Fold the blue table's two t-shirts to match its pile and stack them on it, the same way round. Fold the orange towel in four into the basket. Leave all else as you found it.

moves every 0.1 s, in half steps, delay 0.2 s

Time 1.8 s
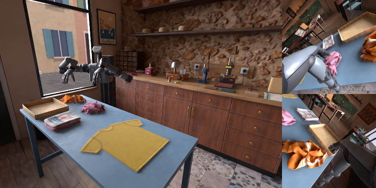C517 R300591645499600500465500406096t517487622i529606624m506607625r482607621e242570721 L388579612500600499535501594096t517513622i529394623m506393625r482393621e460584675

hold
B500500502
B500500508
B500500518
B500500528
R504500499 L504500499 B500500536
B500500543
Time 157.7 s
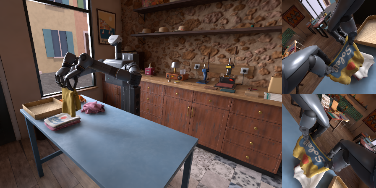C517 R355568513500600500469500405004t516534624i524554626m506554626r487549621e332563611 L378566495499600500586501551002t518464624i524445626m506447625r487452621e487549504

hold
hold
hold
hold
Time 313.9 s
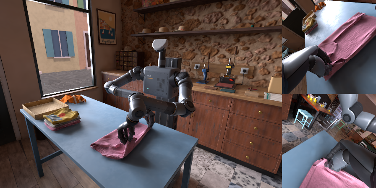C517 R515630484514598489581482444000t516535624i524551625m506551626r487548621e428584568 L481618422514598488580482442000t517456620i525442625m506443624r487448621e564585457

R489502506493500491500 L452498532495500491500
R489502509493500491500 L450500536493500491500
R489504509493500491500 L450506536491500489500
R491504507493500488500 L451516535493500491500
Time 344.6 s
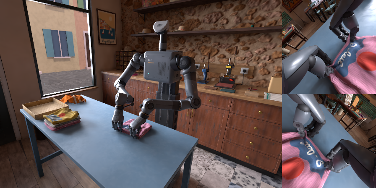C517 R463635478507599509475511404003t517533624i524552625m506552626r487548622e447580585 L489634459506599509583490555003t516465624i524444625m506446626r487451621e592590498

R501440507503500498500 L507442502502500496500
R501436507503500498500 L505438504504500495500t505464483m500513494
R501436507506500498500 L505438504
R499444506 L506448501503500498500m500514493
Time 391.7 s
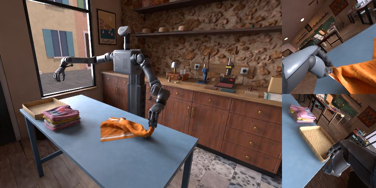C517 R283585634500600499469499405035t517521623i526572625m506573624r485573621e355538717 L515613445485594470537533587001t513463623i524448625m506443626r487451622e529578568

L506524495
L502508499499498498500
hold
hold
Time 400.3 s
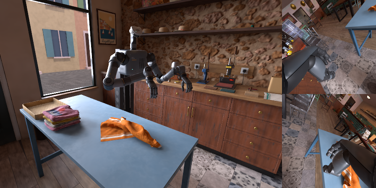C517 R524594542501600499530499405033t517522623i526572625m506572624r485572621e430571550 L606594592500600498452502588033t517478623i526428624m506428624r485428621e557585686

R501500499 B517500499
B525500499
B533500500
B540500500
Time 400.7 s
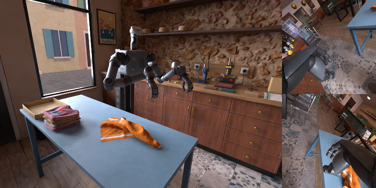C517 R526594538501600499530499405033t517522623i526572625m506572624r485572621e434571545 L609593589501600498452502588033t517478623i526429624m506428624r485428621e562585681

B547500500
B552500500
B557500500
B562500500
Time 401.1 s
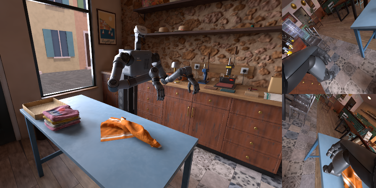C517 R541594522501600499530499405033t517522623i526572625m506572624r485572621e448571530 L624594572500600498452502588033t517478623i526428624m506428624r485428621e575585666

B566500500
B568500500
B569500500
B569500500
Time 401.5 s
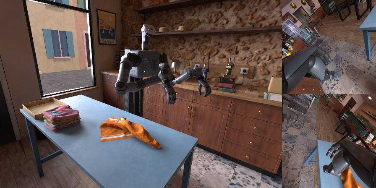C517 R561594501501600499530499405033t517522623i526572625m506572624r485572621e467571509 L643594551500600498452502588033t517478623i526428624m506428624r485428621e595585645

B569500500
B568500500
B566500500
B562500500
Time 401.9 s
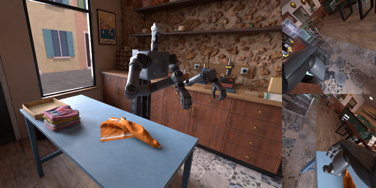C517 R582594479501600499530499405033t517522623i526572625m506572624r485572621e488571487 L664594529500600498452502588033t517478623i526428624m506428624r485428621e615585623

B558500500
B553500500
B547500500
B540500500
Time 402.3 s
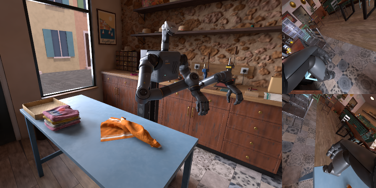C517 R598594461501600500530499405033t517522623i526572625m506572624r485572621e506571468 L680594512500600498452502588033t517478623i526428624m506428624r485428621e633585604

B533500500
B525500500
B517500500
B509500500
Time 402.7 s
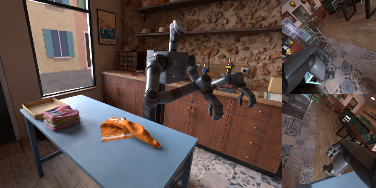C517 R609594449501600500530499405033t517522623i526572625m506572624r485572621e516571457 L692594499500600498452501588033t517478623i526428624m506428624r485428621e643585593

B503500498
B500500495
B499500489
B499500483
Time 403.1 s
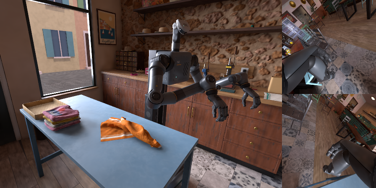C517 R611594447501600500530499405033t517522623i526572625m506572624r485572621e517571455 L694594497500600498452502588033t517478623i526428624m506428624r485428621e645585591

B500500476
R498500499 L497500497 B501500471
B500500467
R498500499 B500500462
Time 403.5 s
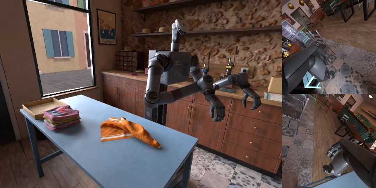C517 R603594443501600499523499403033t517522623i526572625m506572624r485572621e510571458 L689594487500600498458502591033t517478623i526428624m506428624r485428621e647585585

R497500500500502500500 B500500457
B500500452
L499500497 B500500448
B500500444
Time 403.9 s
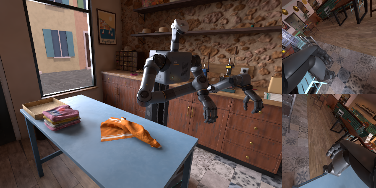C517 R587594438501600499510499400033t517522623i526572625m506572624r485572621e497572465 L678594471500600498470502595033t517478623i526428624m506428624r485428621e649585573

B500500439
B500500435
B500500431
B500500428
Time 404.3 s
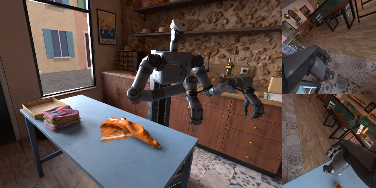C517 R568594434501600499494499400033t517522623i526572625m506572624r485572621e481572477 L662594452500600498486502599033t517478623i526428624m506428624r485428621e650585555

R498498499 L498500499 B500500425
B500500423
B500500420
B500500418
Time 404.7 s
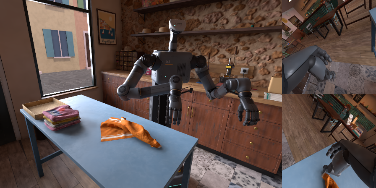C517 R539594434500600499472499404033t517522623i526572625m506572624r485572621e464571495 L636594431499600498508502600033t517478623i526428624m506428624r485428621e646585534

B500500416
B500500415
B500500415
R500500502 B500500414
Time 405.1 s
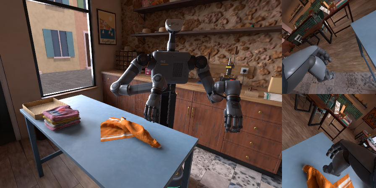C517 R505594444500600499446499416033t517522623i526572625m506572624r485572621e450571520 L596594414499600499535502594033t517478623i526428624m506428624r485428621e636585512

B500500414
B500500414
B500500415
B500500416
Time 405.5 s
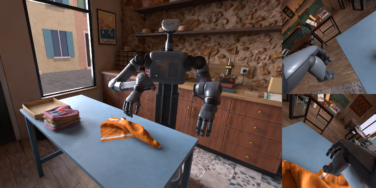C517 R476594460500600499426499432033t517522623i526572625m506572624r485572621e444572549 L557594408499600499558502581033t517478623i526428624m506428624r485428621e621585492

B500500417
B500500419
B500500421
R500500500 B500500424
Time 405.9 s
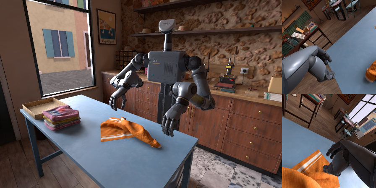C517 R454594483500600499412499453033t517522623i526572625m506572624r485572621e444572577 L519594412498600499577502564033t517478623i526428624m506428624r485428621e602585478

B500500427
B500500430
B500500433
B500500437
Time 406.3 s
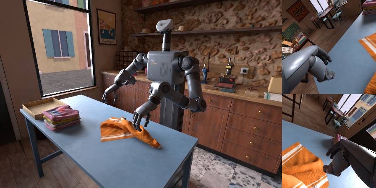C517 R441594505500600499404499471033t517522623i526572625m506572624r485572621e451572601 L490594422498600500588502548033t517478623i526428624m506428624r485428621e582585469

B500500442
B500500446
B500500450
R501500498 L503498499 B500500455
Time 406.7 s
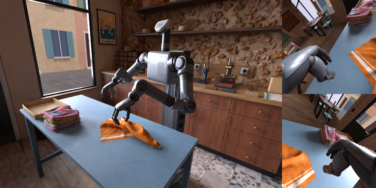C517 R432594527499600499401499490033t517522623i526572625m506572624r485572621e460572619 L465594436498600500595502530033t517478623i526428624m506428624r485428621e565585466

B500500460
L501500498 B500500465
B500500470
R501498498 L501500498 B500500476
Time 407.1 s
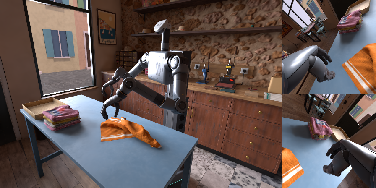C517 R429594544499600499400499503033t517522623i526572625m506572624r485572621e468572631 L450594449498600500598502517033t517478623i526428624m506428624r485428621e553585465

Re495494502 B500500482
B500500487
R501500498 L503500499 B500500492
hold
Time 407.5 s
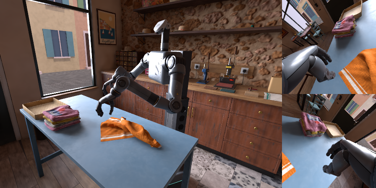C517 R428594553499600499401499511033t517522623i526572625m506572624r485572621e472571636 L442594457498600500599502510033t517478623i526428624m506428624r485428621e548585465

hold
R507510486500504500500i500499500r500499500 L499514497500498500500t500499500m500501500
R517522470500508500500t500501500r500498500 L498528493500496500500t500498500m500501500r500503500
R525536454500512500500t501508499i500495499m500498500r500498500 L497544490500494500500t501491498i500504499m500502499
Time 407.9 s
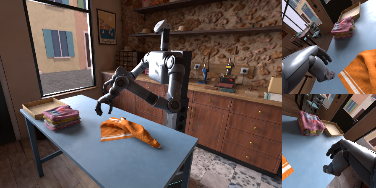C517 R429595552499600499401499512033t517522623i526572625m506572624r485572621e472572635 L442595458498600500599502510033t517478623i526428624m506429624r485428621e548586465

R529548442500516500500t500501500i500499500m500500501 L496556488500492500500t500499500i500500501m500500501
R528556440500516500500t500508499i500495500m500498500 L496564486500492500500t500493499i500504500m500502500
R527560442500516500500t499498501i500500501 L496562488500492500500t499503501i500500501m500501500
R523564447500518500500t500503500i500498500e511522440 L497562490500490500500t500497499i500503499m500502499
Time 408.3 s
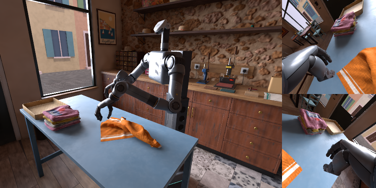C517 R434603542499600499402499521027t517526623i526569624m506571625r485570621e473578622 L441605455498600500599501515027t517474623i526430625m506429625r485431621e550587468

R519568452498518499500t500496501i500502500e512518443 L496562492500492500500t500504501i500499500m500501500
R514570454498516499500e514516448 L496562492499494502500m500500501
R511572457500514500500e517514451 L496560492499494502500t500503501
R507560469500510500500e513510462 L498550493500494500500
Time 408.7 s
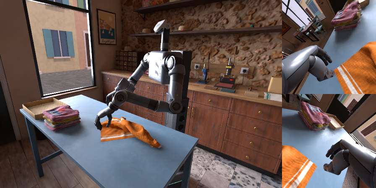C517 R438618531499600499406499534026t517527623i525568625m506569624r485570621e476582610 L440619453499600501598501521025t517473623i525432624m506431624r485431621e552589471

R505542480498506499500 L499534496
R501522490 L501516498
L499504502
R502500501500500500500
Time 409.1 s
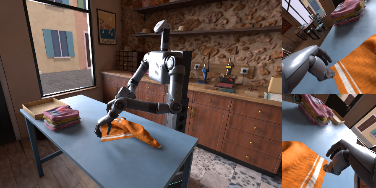C517 R440630524499600499409500540028t517525624i526569625m506569624r485570621e478584603 L439628452498600501597501524028t517475624i526431625m506431625r485431621e552590473

hold
R500502500 L500502500
R500514500 L502514501
R502528501 L504528501
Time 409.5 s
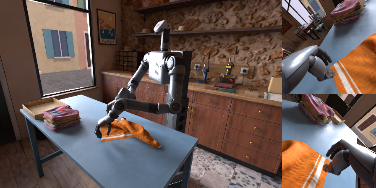C517 R440630524499600499409499540028t517525624i526569625m506569624r485570621e478584603 L439629452498600500597502524028t517475624i526431625m506431625r485431621e552590473

R502536501 L504536501
R502534501 L502534501
R500520500 L502520501
hold
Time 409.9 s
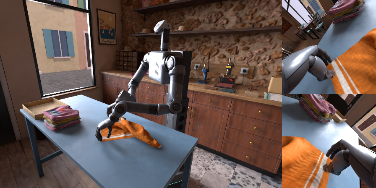C517 R440637524499600499409499540028t516525624i526569625m506569624r485570621e480585603 L440635452498600500597502524028t517476624i526431625m506431625r485431621e552590474

L501506498
Lt500501500
Rt500503500i500497500m500498500r500497500 Lt500497500i500503500m500503500r500502500
R500508500t500505500i500495500m500496500r500495500 L503506499t500495500i500505500m500506500r500504500
R503508499m500496500 L504506499r500504500
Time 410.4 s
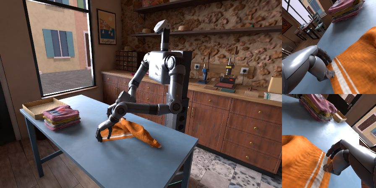C517 R440637524499600499408500540027t516525624i525568625m506568624r486568621e480585603 L440635452498600500597502524026t517474624i525432625m506433625r486432621e552590475

R504508499t501505500i500495500m500496500r500495500 L506506500t500495500i500505500m500506500r500504500
R504508499t501505500i500495500m500496500r500495500 L506506500t500495500i500505500m500506500r500504500
R503508499t500505500i500495500m500496500r500495500 L504506499t500496500i500505500m500506500r500504500
R503508499t500505500i499495500m500496500r500495500 L504506499t500495500i499505500m500507499r500504500
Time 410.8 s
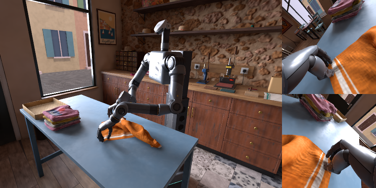C517 R441637524499600499408500540016t517530624i525562625m506563624r486562621e480585603 L441635452498600500597502524014t517470624i525438625m506439625r486437621e554591475

R504508499t500505500i499494500m500496501r500495500 L506506500t500494500i499505500m500507499r500504500
R505508498t500506500i499493500m500496501r500495500 L506506500i499506500m500507499r500504500
R505508498t500506500i500496499m500495500r500495500 L504506499t500494500i499506500m500506500r500504500
R507508498t501506500i500499499m500494500r500495500 L504508499t500493499i499506499m500506499r500504500
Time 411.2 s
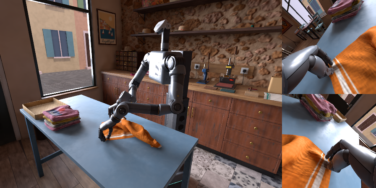C517 R442636523499600499409499540008t516535624i525559626m506559625r487557621e480585602 L442635453498600500597502524005t517466624i524443625m506445625r486441621e555591475

Rt501506500m500494500r500495500 L504508499t500493499i499507499m500507499r500504500
Rt501506500m500494500r500495500 Lt500492497i500504498m500504498r501506500
Rt501507499m500499499r500495500 L503506499t502480493i499510496m500507497r501508500
Rt502515494i499491497m500495497r500498500 Lt504468485i499517492m500510495
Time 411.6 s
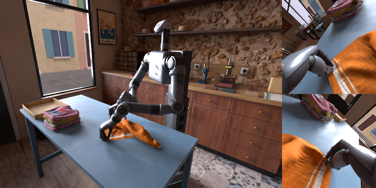C517 R443636523499600499409499540000t516539625i525559625m506554626r487551621e481585602 L443635453498600500597502523000t517462624i524449625m506449625r487447621e555591475

Rt504528487i499484494m500490495r500499500 Lt505464482i499518491m500512494
Rt506537481i498478491m500487494 Lr500501500
hold
hold
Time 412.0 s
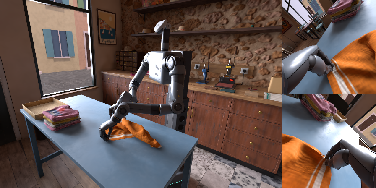C517 R443636523499600499408499540000t516541624i524557625m506555625r487549622e481585602 L443635453498600500597502524000t516458623i524451624m506449625r487453621e555591475

Rt506536481
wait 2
R501490503 L503486499
R501470503e490494505 L503468497
R501456503 L503454497
R501452503 L503452497
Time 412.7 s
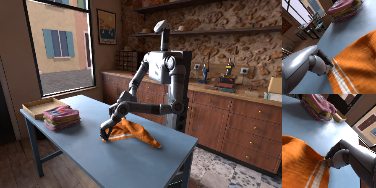C517 R443632523499600499409500540000t515542624i524555625m506555625r487549622e480585603 L443631452498600500597502524000t515456622i524450625m506452624r487453621e556591475

R501454503 L503454497
R501458503 L503458497
R501474503 L503474499t503487495i499509496m500502498r500496500
hold
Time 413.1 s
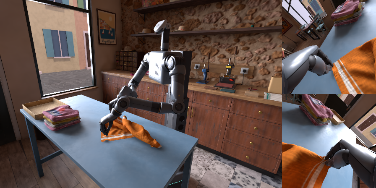C517 R443623524499600499409500540000t515542624i524555625m506555625r487549621e479584603 L444622452498600500597502524000t516456622i524450625m506452624r487453621e556590472

R500500500 Lt503489496i499508496m500502498
Lt502489495i499508496m500502498
Lt501494497i500505498m500501499
Lt500500499i500502499m500499500
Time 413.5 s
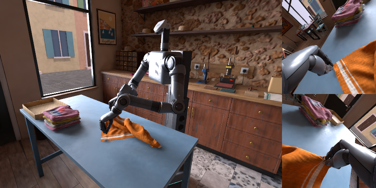C517 R443622524499600499409500540000t515542624i524555625m506555625r487549621e478584603 L444621452498600500597502524000t516456622i524448625m506450624r487449621e556590472

L500500500t500501500i500502500
hold
Li500502499
hold
Lt500499499
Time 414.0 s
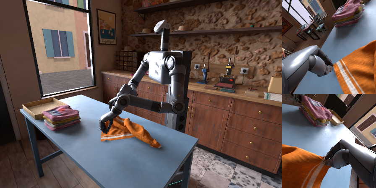C517 R443623524499600499409500540000t515542624i524555625m506555625r487549621e478584603 L444621452498600500597502524000t516458623i524448625m506449624r487449621e556590472

L500502500t500500499i500499500m500499501r500499500
L497506501t500507500i501493501m500492501r499492501
L496510505499500502500t500516501i501485501m500482502r499484501
L494514506t500518501i502483500m500487499r499487500
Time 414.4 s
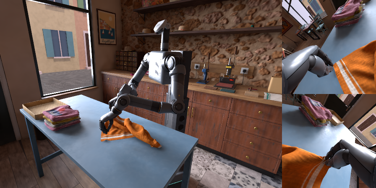C517 R443623524499600499409500540000t515542624i524555625m506555625r487549621e478584603 L444622452498600500597502524001t516462622i524444625m506445625r487444621e556590472

L494518506499500504500m500488500r499492499
L494518506499502504500m500495499r499494499
L494520506499502502500t500502500
L492518506
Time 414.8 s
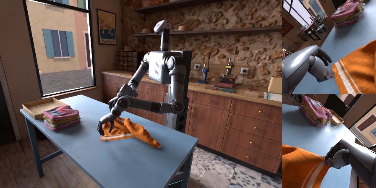C517 R443623524499600499409500540000t515542624i524555625m506555625r487549621e478584603 L442626453496600500597504523031t516477623i526429625m506430625r486432621e556590474

L494516506499500504500i500501500
L496514505t501499501
L499510504
hold
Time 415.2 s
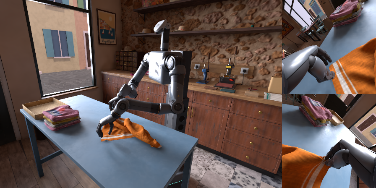C517 R443623524499600499409500540000t515542624i524555625m506555625r487549621e478584603 L441629454494600499597506523031t516478623i526430625m506430625r485430621e556591475

hold
hold
L500514500
L500526500
L500532500
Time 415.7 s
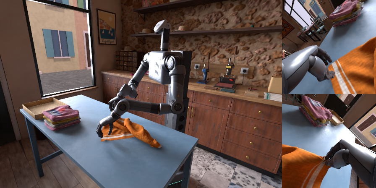C517 R443623524499600499409500540000t515542624i524555625m506555625r487549621e478584603 L441630454494600499597506523030t517477624i526430625m506430625r485430621e556591476

L500530500
L500518500
L502512501
hold
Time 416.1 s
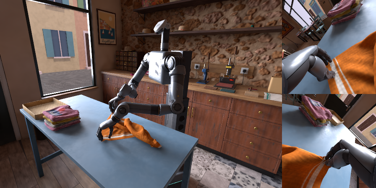C517 R443622524499600499409500540000t515542624i524555625m506555625r487549621e478584603 L441635454494600499597506523031t516477624i526430625m506430625r485430621e555591476

hold
L502512501t501494500i499506500m500505500r500504500
L504512499
L506512500i499507500m500505500r500504500
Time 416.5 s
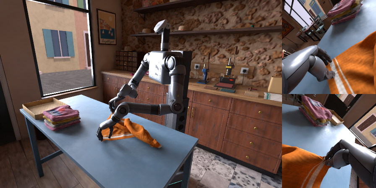C517 R443622524499600499409500540000t515542624i524555625m506555625r487549621e478584603 L441635455494600499597506523029t516476624i526431625m506431625r485430621e555591476

L506512500t501494500i499507500m500505500r500505500
L504512499t500495500i499507500m500505500
L504512499t500495500i499507499m500505500r500505500
L506512500t500494500i499507500m500505500r500505500
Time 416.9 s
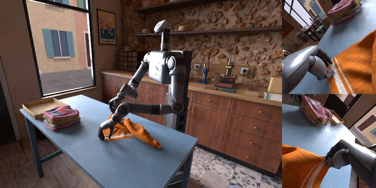C517 R444622524499600499409499540000t515542624i524555625m506555625r487549621e478584603 L442635455494600499597506523017t516471624i525439625m506437625r486436621e556591477

Lt501494500i499506500m500505500r500505500
L504510499t501494500i499506500m500505500r500505500
L506512500t501493500i499507499m500506500r500505500
L506512500t500493500m500506500r500505500
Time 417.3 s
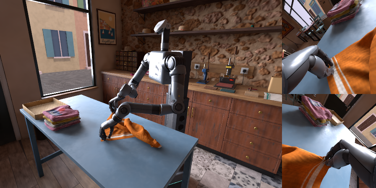C517 R444622524499600499409499540000t515542624i524555625m506555625r487549621e478584603 L443635455494600499597506523005t516466624i524447625m506443625r486442621e557591477

L506510500t500493499m500506499r500505500
Lt501493499m500505499r500505500
Lt501493500i500501500m500501500r501506500
Lt502484494i499507497m500503498
